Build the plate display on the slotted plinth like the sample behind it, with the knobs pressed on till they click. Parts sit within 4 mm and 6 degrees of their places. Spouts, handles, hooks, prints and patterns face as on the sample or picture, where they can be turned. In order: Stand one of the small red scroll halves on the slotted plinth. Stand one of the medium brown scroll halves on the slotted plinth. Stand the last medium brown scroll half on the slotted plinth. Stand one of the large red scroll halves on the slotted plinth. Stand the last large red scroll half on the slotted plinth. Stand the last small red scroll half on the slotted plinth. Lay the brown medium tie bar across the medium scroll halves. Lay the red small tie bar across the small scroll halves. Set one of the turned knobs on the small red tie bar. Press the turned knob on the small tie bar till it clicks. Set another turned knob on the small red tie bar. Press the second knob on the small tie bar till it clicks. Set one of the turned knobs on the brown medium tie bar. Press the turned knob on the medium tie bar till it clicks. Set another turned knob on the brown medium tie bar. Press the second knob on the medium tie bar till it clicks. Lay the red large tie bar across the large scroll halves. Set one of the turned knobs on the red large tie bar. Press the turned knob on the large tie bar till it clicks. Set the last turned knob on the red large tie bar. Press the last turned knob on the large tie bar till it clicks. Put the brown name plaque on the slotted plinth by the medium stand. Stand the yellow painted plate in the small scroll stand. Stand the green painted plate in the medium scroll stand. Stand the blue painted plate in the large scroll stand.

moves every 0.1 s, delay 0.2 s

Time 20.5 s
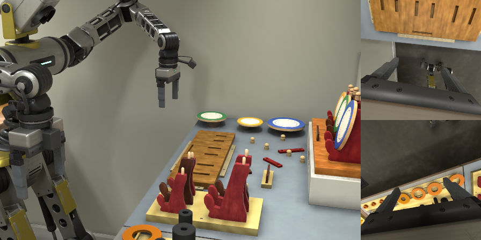C518 R427604461500600500537500593110e357545478 L488611641500600500463500407110e448532697

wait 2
R500500499499499500500
R501501498497498500500
R503501496496497499500
R504501494494495499500
R505501493493494499500
R506500492491493498500
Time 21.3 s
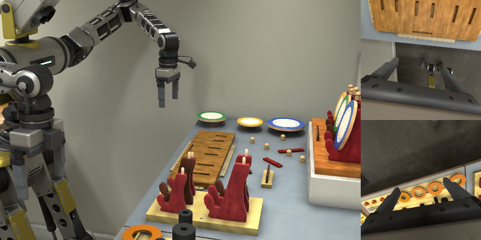C518 R428604460500600496535503594110e357544478 L488611641500600500463500407110e448532697

R507500491489491498500
R508500490488489498500e500494502
R511499489487487498500e501493502
R513496489485485498500e500494502
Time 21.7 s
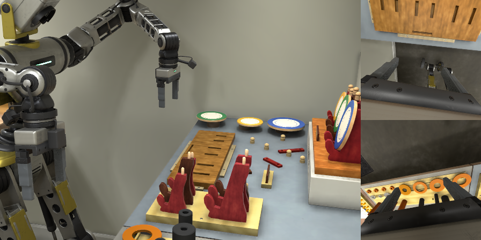C518 R430604456504599483524515596110e357544478 L488611641500600500463500407110e448532697

R514495490484483498500e500495502
R516493492483481498500e499494502
R519491494482479498500e499494502
R521490497481477498500e499493503
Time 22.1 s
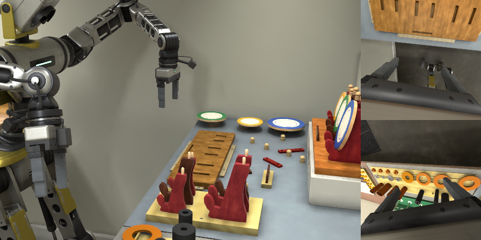C518 R435603452513593464504536593110e357541479 L488611641500600500463500407110e448532697

R523489501480475498500e499493503
R525486506479472498500e498493503
R526485511479471499500e497492503
R526483516479470498500e496492504
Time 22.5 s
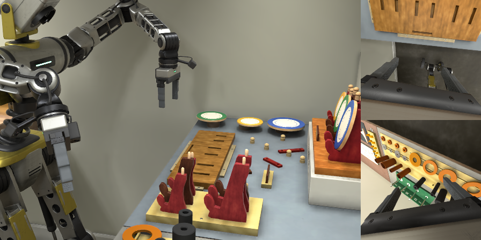C518 R444599451531579447476560576110e357538480 L488611641500600500463500407110e448532697

R524479519480469496500e491492504
R519474518483473493500e484493504
R511470510489480489500e479495504
R504469502496487486500e475499503
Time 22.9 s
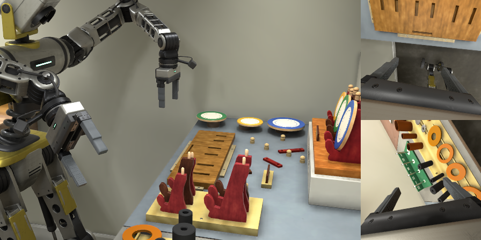C518 R456591457558560445452580536110e355534482 L488611641500600500463500407110e448532697

R500468498500490485500e474502503
R497470499501491485500e475504503
R496472502501490486500e475508502
R496474506502489487500e477509502
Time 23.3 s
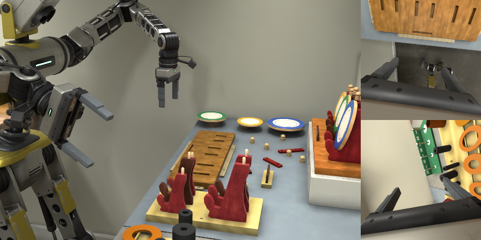C518 R458578459580542456462591517110e345534483 L488611641500600500463500407110e448532697

R495476510502488488500e478512502
R494479514502487489500e479514501
R493482517502486490500
R493485521502485491500
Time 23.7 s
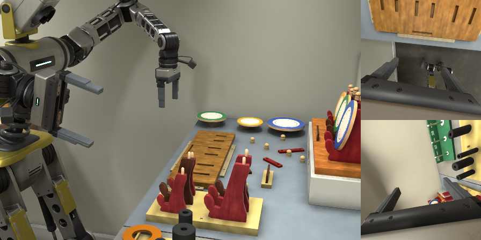C518 R456566462592525472478596515110e335537484 L488611641500600500463500407110e448532697

R492488525502483492500
R492491528502482494500e488517500
R492493531502482495500e491519499
R491497534502481496500e492518499
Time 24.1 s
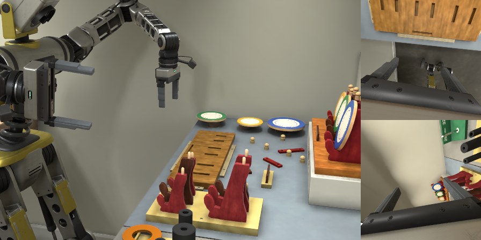C518 R453559471599513494488598514110e328544485 L488611641500600500463500407110e448532697

R490499536501480498500e496519498
R489502537500479499500e499519497
R488505539499479500500e500517497
R487507539498479502500e503517496
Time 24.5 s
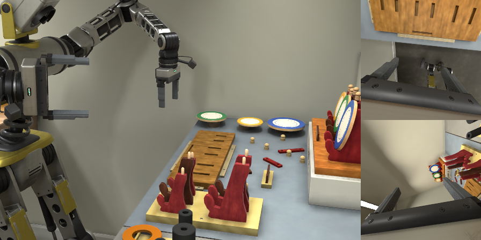C518 R449558485597507523490599514110e324552484 L488611641500600500463500407110e448532697

R486510538497478504500e505516495
R485512537496478505500e508514494
R484514535495479505500e508511495
R482516533493480506500e509509494
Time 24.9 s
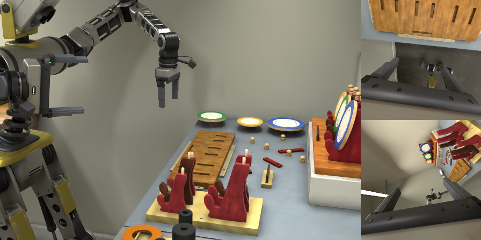C518 R443561502585510552484598507110e325560483 L488611641500600500463500407110e448532697

R481518529492481508500e510508494
R481519525491482509500e511506494
R480521521490483510500e512504495
R480521516488484511500
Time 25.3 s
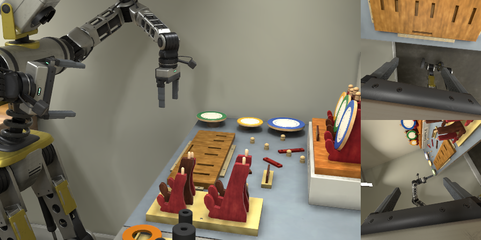C518 R435568516564524573475596491110e329564481 L488611641500600500463500407110e448532697

R480520512487485511500
R480520507487486511500
R480519503486488511500e512499496
R481518499485490511500e511498497
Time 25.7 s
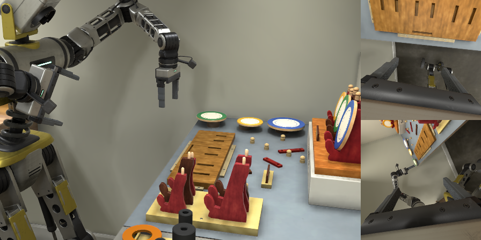C518 R427577524540545580465588468110e334565479 L488611641500600500463500407110e448533697

R482516495485491511500e509491498 Le500499500
R483515492485493512500e508491499
R480514487482493513500e509489499
R479514483480493514500e509489499
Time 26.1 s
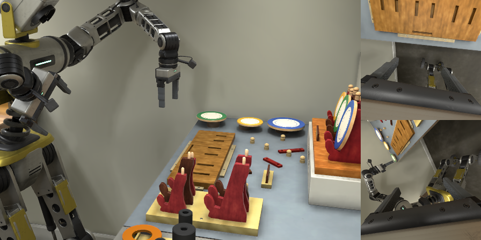C518 R419584524520565573459573446110e338565477 L488611642500600500463500407110e448532697

R483509483483496511500e507490500
R486506484485498509500e505490501
R487504484486498509500
R488502483487499508500
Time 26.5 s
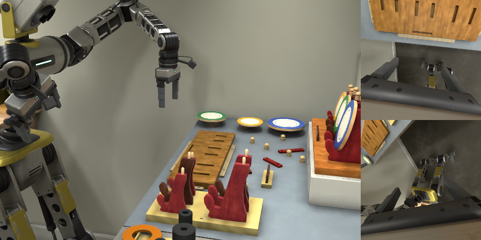C518 R411589518502583555453549427110e341560477 L488611641500600500463500407110e448532697

R489501483487499507500
R489499484488500507500e502490501
R490498486489501507500
R492497487490501505500
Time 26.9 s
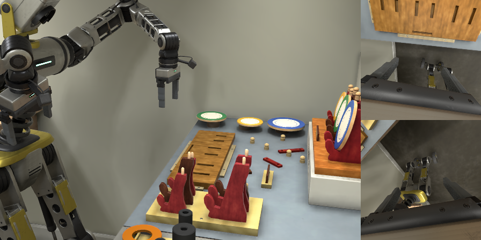C518 R406590510490592537450528418110e343558477 L488611641500600500463500407110e448532697

R493498488491501505500
R493498489492501504500
R494497491494501503500e500495501
R495497493495501503500e499494501
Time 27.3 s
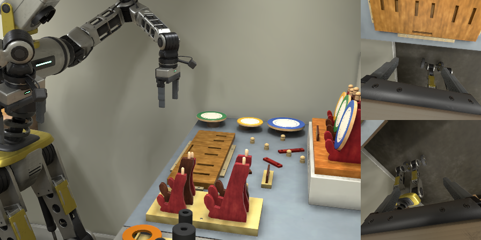C518 R402590504483596523447510416110e344555477 L488611641500600500463500407110e448532697

R497498495496500502500e500495501
R498499496497500501500
hold
hold
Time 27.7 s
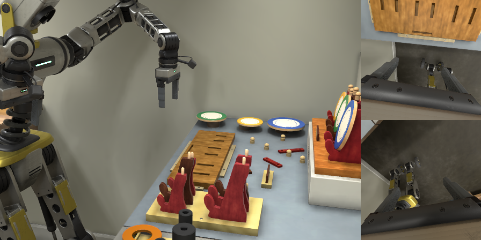C518 R400588501479597515446501416110e343553477 L488611641500600500463500407110e448532697

hold
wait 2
L502499500499499499500
L504498500498498498500
L505496501497497496500e495498504
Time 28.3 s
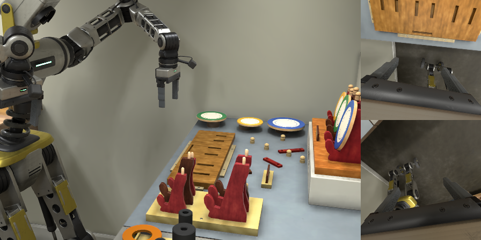C518 R400588501479597514446500416110e343553477 L488611641500600500463500407110e448532697

L506495501497497495500e493496505
L507494500496496495500e493498506
L509493500494495494500e492499508
L510491500493494493500e490499509
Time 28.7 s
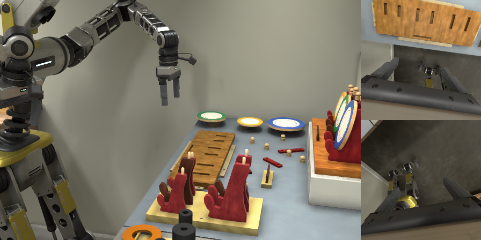C518 R400588501479597514446500416110e343553477 L490609642506600496467498406110e446532699

L511490500492494492500e488500511
L511489499491494491500e487502512
L512486498490493491500e487502512
L513485497489493490500e486503513
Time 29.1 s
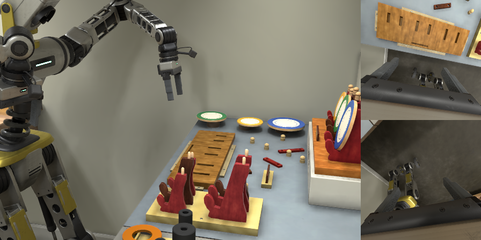C518 R400588501479597514446500416110e343553477 L495605642518597486475491404110e442532703

L512483496488493490500e486505513
L512481495486493490500e485507514
L511478493484494489500e485508514
L510476491483494489500e485510514
